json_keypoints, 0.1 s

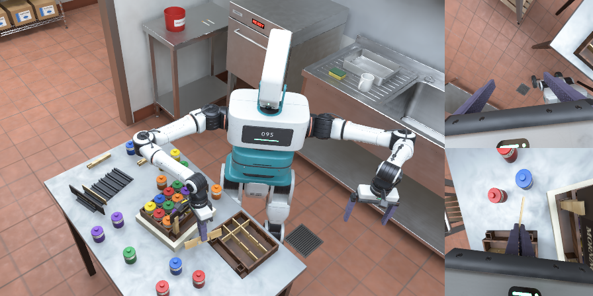R 490 -219 120, 22 13 -97, -82 -51 -25, 3. L 432 378 249, 0 0 -100, -1 -100 0, 128. Base. Camera 1325 -121 1406, -72 -4 -69, -9 100 4
{"right": {"points": [464.1, -233.8, 235.9, 499.6, -212.8, 122.6, 480.6, -224.6, 116.8]}, "left": {"points": [432.2, 378.6, 368.7, 431.7, 304.4, 248.8, 433.0, 452.4, 248.6]}, "base": [0.0, 0.0, 0.000]}

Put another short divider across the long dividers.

{"right": {"points": [439.1, -180.7, 235.0, 473.0, -154.9, 122.4, 457.5, -166.5, 116.8]}, "left": {"points": [432.2, 378.5, 368.7, 431.8, 304.3, 248.8, 433.0, 452.3, 248.5]}}
